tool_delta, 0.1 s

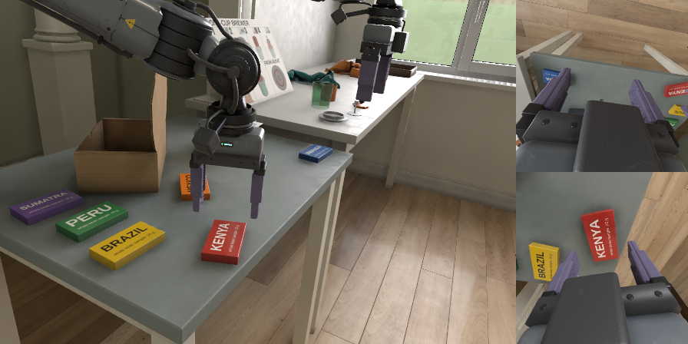R -27 283 523, 0 100 0, 99 0 -10, 78. L 238 135 765, 0 100 0, -50 0 -87, 94. Base. Camera 357, 3 39 92, 100 -8 0

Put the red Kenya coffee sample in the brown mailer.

R500500508500500500500 L500500500 B500500500
